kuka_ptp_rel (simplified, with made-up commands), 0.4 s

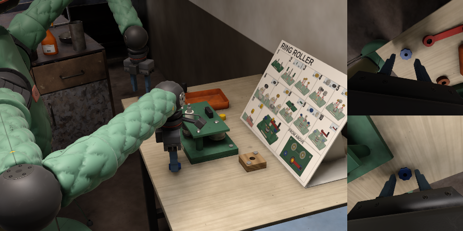R joints -39 96 38 135 93 -86 -115, 510 -430 27, 0 0 -100, -28 -96 0, 51. L joints 128 32 -125 132 -72 61 128, 536 67 54, -1 0 -100, 69 -73 -1, 50. Torso joints 455. Camera 255 -1399 700, 23 86 -46, 95 -30 -8

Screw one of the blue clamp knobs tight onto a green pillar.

R: PTP_REL {A1 -0.40, A2 0.05, A3 -0.63, A4 -0.11, A5 -0.66, A6 0.73, A7 -0.04}
R: GRIP(10.8)
